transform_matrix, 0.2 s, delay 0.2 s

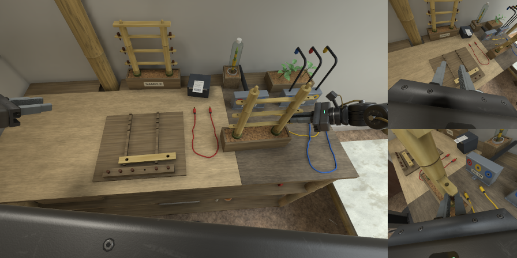R 600 -363 179, 28 77 -58, 94 -34 1, 12. L 422 455 396, 69 -38 -62, -48 -88 0, 31. Base. Head 5 57. Camera 117 7 796, 54 4 -84, 8 -100 0
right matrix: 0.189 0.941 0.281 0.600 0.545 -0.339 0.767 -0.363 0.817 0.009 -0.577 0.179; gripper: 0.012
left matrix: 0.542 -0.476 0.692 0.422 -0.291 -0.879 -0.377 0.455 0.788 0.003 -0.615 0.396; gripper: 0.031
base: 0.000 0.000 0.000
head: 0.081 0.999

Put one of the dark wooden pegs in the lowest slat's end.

right matrix: 0.196 0.941 0.276 0.599 0.551 -0.338 0.763 -0.363 0.811 0.002 -0.585 0.165; gripper: 0.000
left matrix: 0.543 -0.477 0.691 0.424 -0.292 -0.879 -0.377 0.454 0.787 0.003 -0.617 0.396
